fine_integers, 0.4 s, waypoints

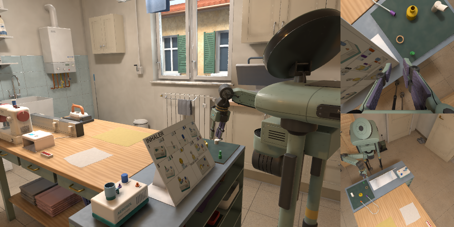R 585 -122 973, 24 0 -97, -36 -93 -9, 29. Base. Camera -123 808 1382, 73 -64 -24, -66 -75 -3
58475,-12228,97335,-30194,5790,-3655,2851,0,0,0

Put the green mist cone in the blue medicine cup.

60071,-18780,89254,-30463,7904,-105,2852,-12,7,-1
